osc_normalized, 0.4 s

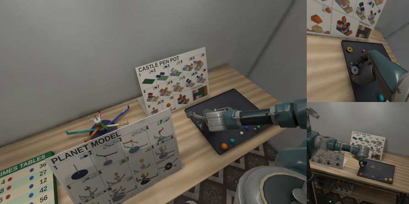R 385 -436 33, -2 0 -100, 75 -66 -1, 35, tips 15 22 124, 24 72 125, 6 71 126, -10 40 66, -21 39 60. Base. Head -24 50. Camera 122 -37 702, 59 -26 -77, -41 -91 0

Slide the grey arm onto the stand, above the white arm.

[0.002, -0.003, -0.022, 0.000, 0.000, 0.000, 0.30, -0.002, 0.007, 0.000, 0.000, -0.010, 0.001, 0.000, -0.012, 0.000, 0.000, 0.000, 0.000, 0.000, 0.000, 0.000, 0.000, 0.000, 0.000, 0.000, 0.000]
